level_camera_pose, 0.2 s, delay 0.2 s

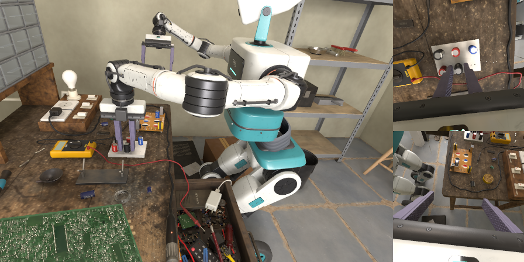R -172 319 1128, 4 79 -61, -100 0 -6, 128. L -198 454 622, 0 100 0, 100 0 8, 28. Base. Camera 486, 5 51 86, 100 -9 0
R457580532504579439400500494128 L450613406500600500600500508028 B500500500

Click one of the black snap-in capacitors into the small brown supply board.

L450614406500600500600500508000
